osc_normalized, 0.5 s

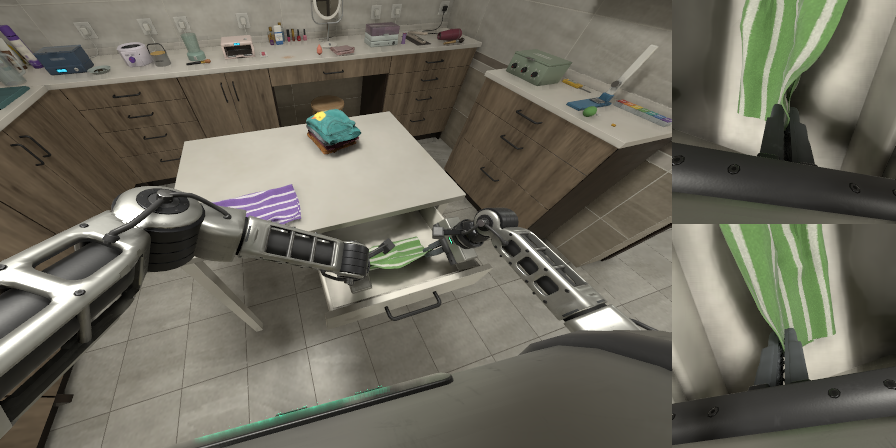R 387 -350 781, 27 27 -93, 95 7 30, 4. L 370 -131 782, 31 -22 -93, -95 -7 -30, 4. Base. Head -12 52. Camera 113 -16 1345, 60 -13 -79, -21 -98 0

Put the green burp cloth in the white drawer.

[-0.026, 0.001, -0.001, -0.006, 0.001, 0.000, 0.84, -0.024, 0.003, -0.007, 0.000, 0.000, 0.000, 0.75, 0.000, 0.000, 0.000, 0.000, 0.000]
